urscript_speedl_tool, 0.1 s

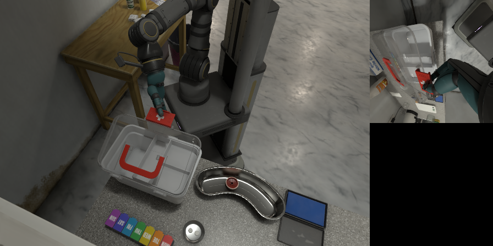R -66 504 398, 27 12 -96, 6 99 14, 0, tips 13 28 104, 15 42 105, 6 37 55. Camera 699, -1 80 59, 100 1 0

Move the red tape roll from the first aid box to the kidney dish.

speedl(in_tool([-0.010, 0.095, -0.015, 0.13, 0.00, -0.11]), a=5)
rq_move(255)
set_thumb([0.000, 0.000, 0.000])
set_index([0.000, 0.000, 0.000])
set_middle([0.000, 0.000, 0.000])
